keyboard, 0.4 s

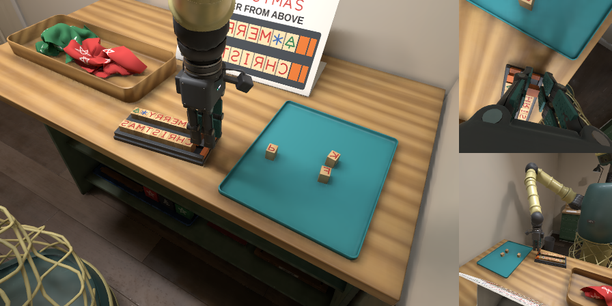R -41 447 476, -1 100 0, -36 0 -93, 22. Base. Camera 523, 1 73 69, 100 -1 0

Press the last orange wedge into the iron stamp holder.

> a1 f5 x10
